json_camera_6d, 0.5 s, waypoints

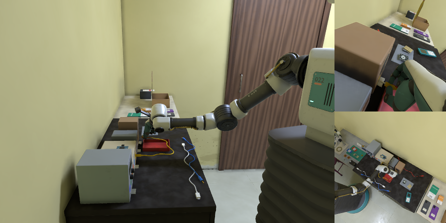R -126 146 1225, -34 90 26, -6 -30 95, 0, tips 18 34 106, 19 54 108, 7 44 65, -10 42 58, -21 41 53. Base. Camera 538, 1 -96 -30
{"arm": {"position": [-0.126, 0.146, 1.225], "rotation": [-0.937, -0.313, -0.157, -0.061, -0.297, 0.953], "gripper": 0.000, "thumb": [0.018, 0.034, 0.106], "index": [0.019, 0.054, 0.108], "middle": [0.007, 0.044, 0.065], "ring": [-0.010, 0.042, 0.058], "little": [-0.021, 0.041, 0.053]}, "base": [0.000, 0.000, 0.000]}

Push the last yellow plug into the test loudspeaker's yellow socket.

{"arm": {"position": [-0.134, 0.146, 1.224], "rotation": [-0.934, -0.316, -0.168, -0.071, -0.298, 0.952], "gripper": 0.000, "thumb": [0.018, 0.038, 0.105], "index": [0.020, 0.049, 0.106], "middle": [0.007, 0.044, 0.065], "ring": [-0.010, 0.042, 0.058], "little": [-0.021, 0.041, 0.053]}, "base": [-0.001, -0.001, 0.000]}
